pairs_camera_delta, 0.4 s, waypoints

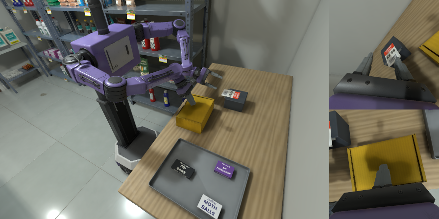R 162 -39 946, 51 78 37, -51 62 -60, 0. L 325 -166 1002, 89 44 -13, -35 83 43, 60. Base. Camera 739, -10 -73 -68

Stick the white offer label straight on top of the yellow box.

R: position x=+39 y=-19 z=-53 rotation rx=+2.3 ry=-2.5 rz=+2.4 grip=+1 | L: position x=+9 y=+12 z=+28 rotation rx=+15.2 ry=+16.8 rz=-5.8 grip=-6 | base forward=+0 left=+0 turn_left=+0.0
